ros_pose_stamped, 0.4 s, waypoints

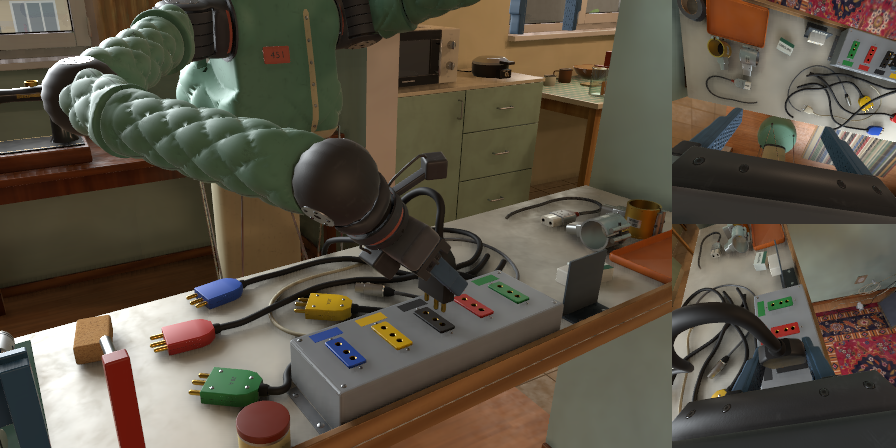R 1006 -242 1006, 0 71 -70, 100 -1 -1, 50. L 836 96 1275, 0 0 -100, 0 -100 0, 110. Camera 1478 -676 1338, -79 48 -39, 52 85 -1
right_pose: {position: {x: 1.0062, y: -0.2421, z: 1.0058}, orientation: {x: -0.656, y: -0.649, z: -0.271, w: 0.274}}
right_gripper: {position: 0.0496}
left_pose: {position: {x: 0.8359, y: 0.0964, z: 1.2751}, orientation: {x: -1.000, y: 0.000, z: 0.001, w: 0.001}}
left_gripper: {position: 0.1100}

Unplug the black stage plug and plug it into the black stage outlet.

right_pose: {position: {x: 1.0066, y: -0.2430, z: 0.9969}, orientation: {x: -0.656, y: -0.649, z: -0.271, w: 0.275}}
right_gripper: {position: 0.0397}
left_pose: {position: {x: 0.8356, y: 0.0961, z: 1.2753}, orientation: {x: -1.000, y: 0.000, z: 0.000, w: 0.001}}
